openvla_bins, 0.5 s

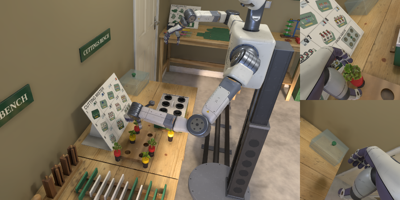R 159 -410 1731, -2 84 54, -96 -16 21, 65, tips 15 7 125, 21 87 125, 4 87 125, -12 88 122, -27 88 109. L -76 133 1402, 18 72 67, 51 52 -69, 65, tips 15 -7 124, 24 -87 125, 6 -87 125, -10 -40 66, -22 -39 60. Base. Camera 1771, 2 -84 -54

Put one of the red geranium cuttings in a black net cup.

128 128 128 128 128 128 173 128 128 128 128 128 128 128 128 128 128 128 128 128 128 128 128 148 141 128 128 128 125 128 121 127 128 131 128 128 131 127 128 128 126 128 128 127 128 128 128
